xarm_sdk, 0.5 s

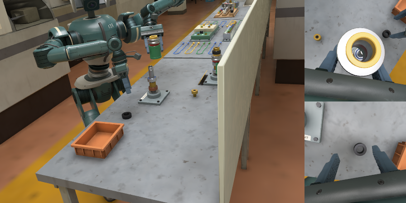R 509 -80 129, 20 5 -98, 86 -49 15, 69. L 438 129 246, 55 -27 -79, -46 -89 -1, 57. Base. Camera 1579 -593 617, -78 46 -43, 55 83 -11
right.set_servo_cartesian([509.5, -79.6, 129.1, 171.3, -8.1, 61.8])
right.set_gripper_position(534)
left.set_servo_cartesian([438.5, 129.1, 246.2, -179.3, -37.6, -27.7])
left.set_gripper_position(444)
base.move(0.0, 0.0, 0.0)

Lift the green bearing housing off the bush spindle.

right.set_servo_cartesian([480.4, 7.7, 191.8, 171.4, -26.8, 54.7])
left.set_servo_cartesian([423.9, 227.1, 175.2, -179.5, -37.8, -18.5])
left.set_gripper_position(367)
